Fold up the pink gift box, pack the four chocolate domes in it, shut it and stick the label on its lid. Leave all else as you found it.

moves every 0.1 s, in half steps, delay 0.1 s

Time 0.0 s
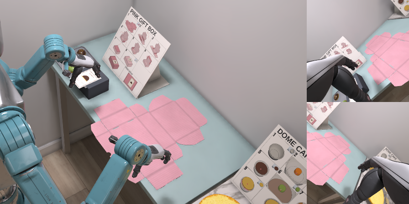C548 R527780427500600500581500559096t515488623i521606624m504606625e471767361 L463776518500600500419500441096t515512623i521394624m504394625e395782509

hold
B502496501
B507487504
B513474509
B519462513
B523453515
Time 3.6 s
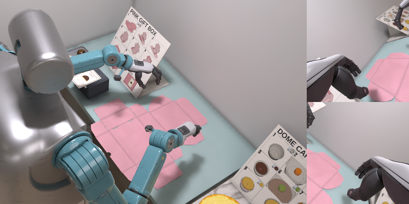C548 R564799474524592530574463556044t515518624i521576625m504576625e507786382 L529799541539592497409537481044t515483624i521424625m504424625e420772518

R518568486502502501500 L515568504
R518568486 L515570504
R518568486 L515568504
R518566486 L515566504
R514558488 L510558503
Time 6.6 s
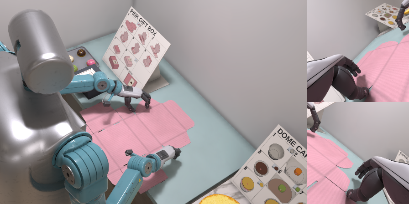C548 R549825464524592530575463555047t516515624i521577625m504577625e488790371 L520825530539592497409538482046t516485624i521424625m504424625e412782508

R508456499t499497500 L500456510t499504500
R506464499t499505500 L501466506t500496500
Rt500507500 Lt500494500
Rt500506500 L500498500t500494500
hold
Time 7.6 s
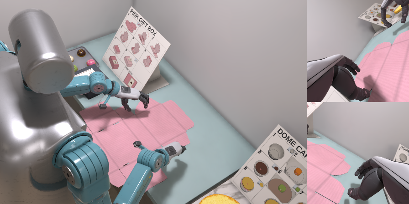C548 R551817465504594535584478549037t515522624i521573625m504574625e495789371 L516819523535593514407536492061t515491625i521415626m504415625e407784503

R515484504515512562500t501515497i500490498m500495499 L460504414553508510500m500491500
R515486504515512562500t500499500i500501500m500500501 L460504414554508512500e461516432
R515484504515510562500i500504501m500501501 L460506414554510512500e463508456
R515486504515510562500 L461506417554510512500e466504466
R515488504515512562500m500501500 L460508418554508512500e471504460
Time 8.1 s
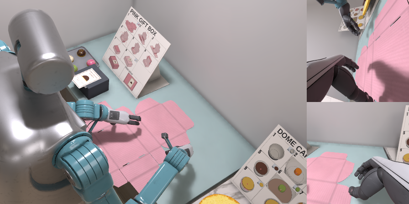C548 R554812466459577549589522540035t515523624i521572625m504573625e506786376 L505819501529579553404525515085t515504625i521404626m504403626e397790485

R512488504517514563500 L460508418553508510500e472502448
R512488504518514575500 L461510422550508511500e474500442
R514488505519516583500 L467516432544508509500e480498447
R512494504518514575500 L479530456528504506500e490500467
R508502503516512561500 L490544480513502503500
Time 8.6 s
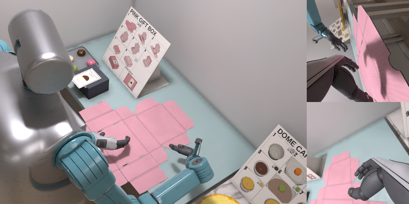C548 R556807468430528566563568538037t515521624i521573625m504573625e513783384 L495822483529553580405507529085t515504625i521404626m504403626e390790472

R505514504509508540500 L498536496
R502524504504504521500 L500522500503500500500
R502518501 L499514502507500491500
L496512499513500483500
R500502500500500500500 L494512498520500475500t501497501i500502501m500501500
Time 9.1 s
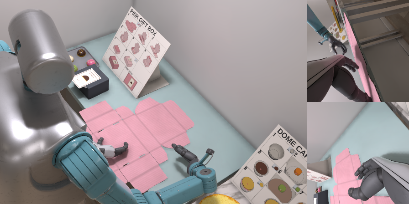C548 R557809469429506570546579540037t515521624i521573625m504573625e516782389 L495828481531546584405509530085t513504625i521404626m504403626e390790470

L494510498520500470500t503492501i500506501m500503500
R500500500 L496510499520500470500t504487502i500509501m500505500
L497510500519502472500t504483502i500511501m500505500
L498508499514502478500t504488501i501507500
L499506502510500487500t505496500i501501500m500499500
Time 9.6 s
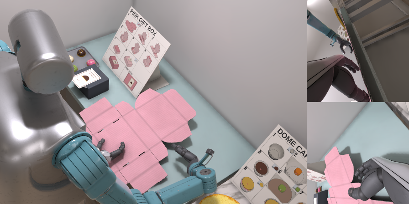C548 R557809469429505570546579540037t515521624i521573625m504573625e516782389 L493829481539521590409526533067t510493626i520412627m504408625e393791473

L500504503505500494500t505502500i501496500
Lt505506500i500494500m500497500
Lt505507500m500497500
L500502503t505507499i500496499
Lt505507499i501497499
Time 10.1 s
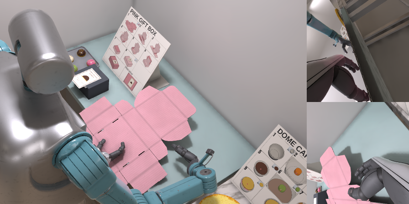C548 R557809469429506570546579540037t515521624i521573625m504573625e516782389 L494829480540516590411529535072t510493626i520408627m504405626e395791474

R490502513t500494500i500506500m500505500 Lt505507499i501497499m500499500
R476502534t500488500i500512500m500511500
R464504550t500484500i500516500m500515500e489504507 Lt504505500i500498500m500499500
R462504556t500486500i500513500m500513500e494502505
R463504555e498500503
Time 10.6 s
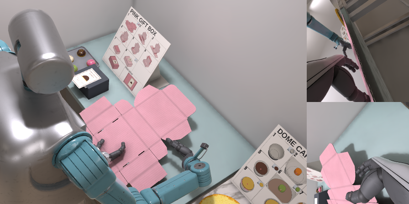C548 R551810476429506570546579540064t515508624i521587625m504586626e514783391 L494829481540516590411529535079t511499625i521405626m504404626e395791474

R462502556e495500509 Lt504503500
R468500541t500499500e498500503 L499502504494498508500
R479496517502500497500e499502492 L501500506484498521500
R488490496506498495500e499504482 L502498507478500528500
R490488490506496495500 L504498505476500532500
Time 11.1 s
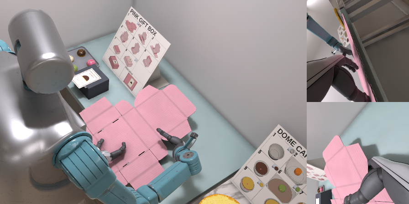C548 R544810486429506570547578541075t515502624i521592625m504591625e513783391 L494828481538526589408523532081t512500625i520404626m504404626e393791473

R490486490509496492500 L505498506476498534500
R488486486513496490500 L505498506479498534500
R482484481519492485500 L505502506484500528500
R474482475526490480500 L502508504493500519500t501502500i502499500m500499500
R464484467533482467500i500498500 L499512504i503499500
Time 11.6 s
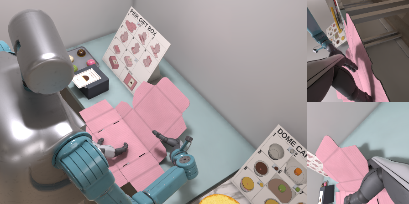C548 R540806482426505567552567553076t515502624i521593625m504593625e510785386 L495828481529549582405505530083t515502625i517404625m504404626e389790467

R455494457540470448500
R450506454544460433500 Li504499500
R449518455545456426500 Li505499500
R456530459544456420500i500498501m500498500
R464540465540456415500 Li506499500
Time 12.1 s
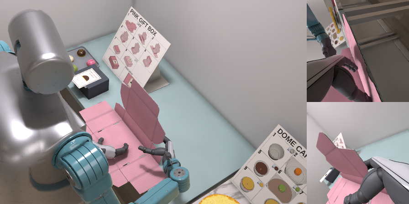C548 R527807470416527548552512585076t515502624i521592625m504593625e504787378 L495828481528549582405503530084t513503625i517404625m504403626e390790466

R476546472538456415500m500498499 Lt503501499i506499500
R486546482532458419500 Li507499500
R496542489529462426500m500501500 Lt503501499
R502536491524464433500 L499510502t503501500i507499500
R502532494513470447500 Li508499500
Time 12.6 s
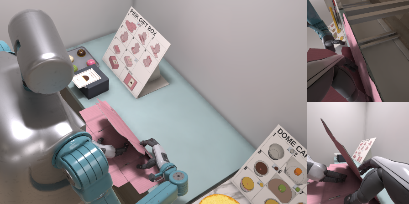C548 R523820464437570535507461592075t515502624i521592626m504591625e504787376 L495828481528549583405504530085t515503624i519403625m504403626e390790466

R497526500500476464500
R495520504493484480500 Li508499501
Ri500499500
Rt493497500 Li508498500
R497514500500500500500t492497500i500499499
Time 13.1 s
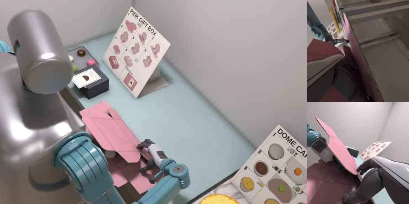C548 R524823463451583526483461591072t521504624i521591626m504592625e508786378 L495828481528549583405504530085t515504624i520404626m504403626e390790466

Rt490496499 Lt502500501
Rt489495499 L499512502
Rt488495499i499499500 L499502502i508498500
Rt487495499 L499494502
Rt486495499i500499501 L498494499t500500499
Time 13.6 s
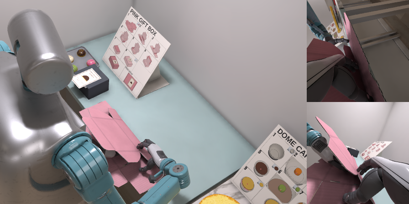C548 R524823463451583526483462591073t520504624i521591625m504592625e508786378 L495827482527549583405504529086t517504625i523403626m504403626e390790466

Rt485494499 L494498498t498500500
Rt485494499 L464498497i504500500
Rt484494498 L428494502t499500500i502500500
Rt483493497 L400494534498500503500i500502500e407476539
Rt482493497 L394492572496496502500i496502500e400468564
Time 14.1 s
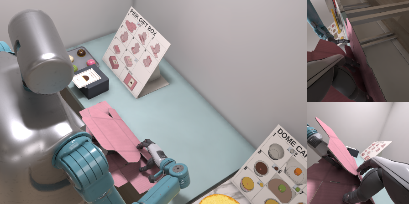C548 R523823463450583526484462591073t519504625i521591626m504592625e508786377 L484825482527550582405502530086t516503625i529401625m504403626e382789467

Rt482492497i501500500 L400490600484486501500i494501500e409462569
Rt481492497 L408488609473476502500i494500500e424458565
L416486609466470504500e439456566
Rt480492497 L426486602462468503500e452456569
L456488583457470500500e477468566
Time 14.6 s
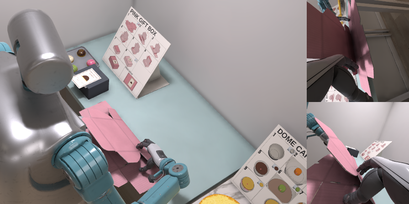C548 R523823463450583526484462591074t518503625i521592625m504592625e508786377 L459823507512567573401505512086t516503625i521403625m504403626e360779484

Rt479492496 L490490563451470498500
L517492546444470494500
Rt479492496 L535494537438470492500
Rt479492496 L541496529436470491500
L540494526439472491500
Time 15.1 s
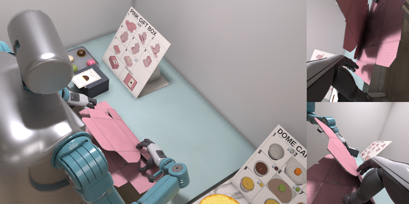C548 R523823463450583525484462591074t517503625i521592625m504592625e508786377 L459821520501594534402507482086t516503625i521403625m504403626e361774500

Rt478492495 L536496525442474490500
L536500525443474492500
Rt478492495 L543506526451478492500
L547512524461482492500
L539522515478490496500
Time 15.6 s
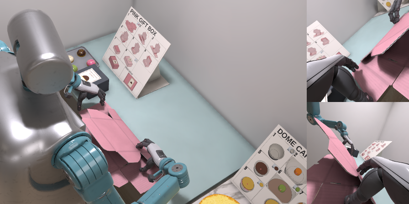C548 R523823463450583525484463591075t515502624i521592625m504592625e508786377 L469822525506599487409500459086t516503625i521403625m504403626e372776509

Rt479494495 L527530508
L512536501
Rt479495495 L503532500500500500500
Rt480495495 L498524499
Rt483495496 L497522498
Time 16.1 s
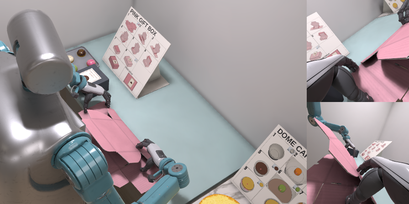C548 R523823463451583525484463591074t512503624i521592625m504592625e508786377 L474827527509598481410500456085t516503625i521403625m505405624e378778509

Rt486495496i500499500
Rt488494497 Lm499497502
Rt490494497
R500518503499494494500t493493498 Lm499496502
R498520509494488485500t492493497i500498500
R494520511488484476500t495492498 Lm498495502
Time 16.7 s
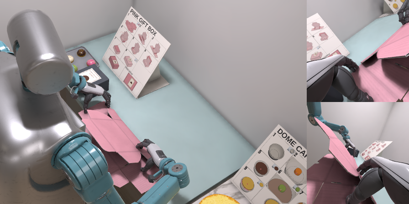C548 R523823463452584524482463591073t513504623i521593625m504592625e508786377 L474827527511598482410502456085t516503625i521403625m505405624e377778508

R491520508488486470500
R492520504490490477500t496493499i500497501 Lm498494502
Rt501495499
R493518499495496496500t504501502 Lm499493502
Rt504509503i500491501m500497500 Lm499492502
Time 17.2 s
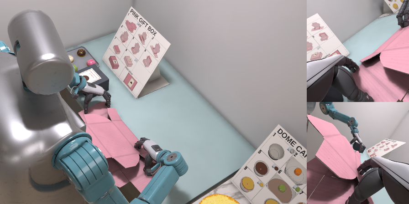C548 R523824465467593515468474591082t511497622i521596625m504593625e511785378 L474827526511598482410502456084t516503625i521403625m504406625e377778508

Rt504518503i500486501m500494500
Rt504526502i500481501m500492500 Lm499491502
R493520499t503520500i500483501
Rt501490499i501498500m500503500 Lm498490502
Ri501499500 Lm498490501
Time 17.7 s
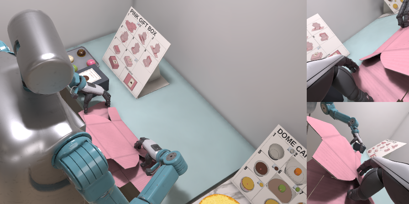C548 R523824465467593515467474591056t515519625i520592625m504588625e511785379 L474827527511598482410502456084t516503625i521403625m504406626e377778508

Rm500505500 Lm498489501
Rt499492500
Rt499491500i501496501m500501500 Lm499488500
Rt499490500m500499500
Rt499489499i502496501
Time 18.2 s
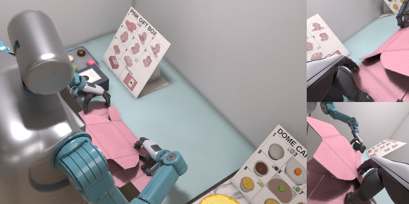C548 R523825465467593515467474591070t516508625i520594625m504593625e511785379 L474827526511598482410502456085t516503625i521403625m504405626e377778508

Rt499488499i502496501 Lm498488500
R495518496t499488499i502496501 Lm498487500
Rt499488498i502495501
Rt498488498
Rt498488498
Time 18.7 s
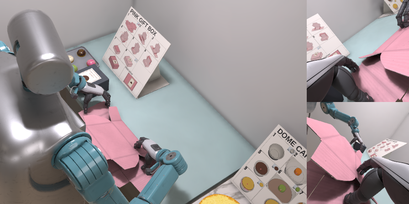C548 R523824465468594514467475591073t516504625i521593625m504592625e511785379 L474827526511598482410502456085t516503625i521403625m504404626e377778508

Lm498486499
hold
Ri502495501
hold
hold
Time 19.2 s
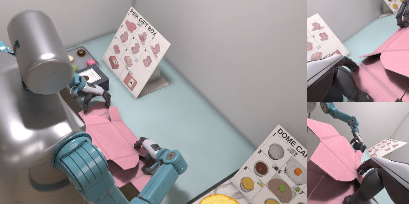C548 R523824465468594513467476591077t515500624i521592626m504592625e511785379 L474827526511598482410502456086t516503625i521403625m504402625e377778508

Rt498493499
Rt498495499 Lm499491501
Rt498497499
Rt499499500i501494500 Lm499495501
Rt499500500 Lm499499501
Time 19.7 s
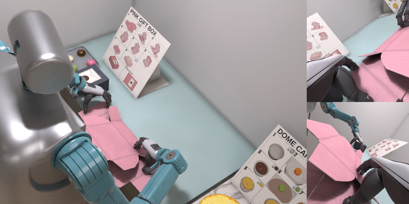C548 R523824465468594513467476591080t515497623i522592626m504592625e511785379 L474827527510598482410501456090t515504624i521403625m504396625e377778508

R497518498499500504500t499497500i501498500m500504500 Lm499500501
R500516503502500517500t499492500i501505501m500509500 Lm499502502
R507512508507502530500t499487498i501510500m500513500 Lm499503502
R515510509513508543500t499487497i500511499 Lt499499500m500504502
R524510506515516549500t498489496i499508498 Lm500505501
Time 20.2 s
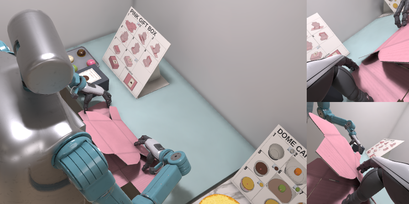C548 R524823467456589515472470591094t517493624i523601626m504603625e512784381 L474827527510598482410502456089t516504624i521403626m504397625e377778508

R526512505512522553500t496491497i499503499 Lm500506501
R526512505511524551500 Lm500507501
R524514506505526549500t493495498 Lt500499500
R521514506500524546500t491497498 Lm499508501
R515508504495520536500t490499499 Lm499509501
